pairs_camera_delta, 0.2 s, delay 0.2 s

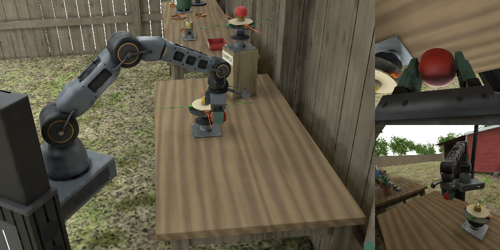R 114 -33 1492, 4 88 47, -8 48 -88, 57. Base. Camera 848, -4 -88 -48

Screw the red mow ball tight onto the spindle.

position x=-28 y=-63 z=+67 rotation rx=-0.7 ry=-11.7 rz=-5.8 grip=-9
